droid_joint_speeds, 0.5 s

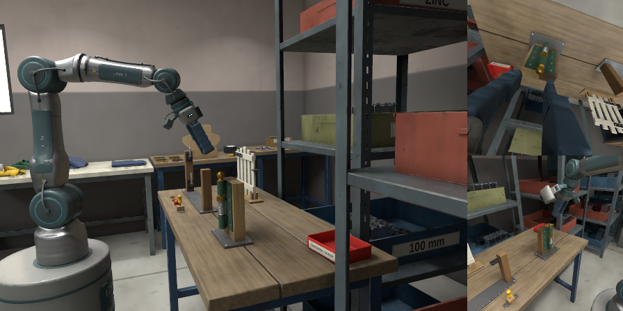R joints 6 -7 106 10 55 -21, 508 -14 312, 44 10 -89, -19 98 1, 42. Torso joints 24. Camera 469 -1078 415, 12 99 -12, 99 -13 -3

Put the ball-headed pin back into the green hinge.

done
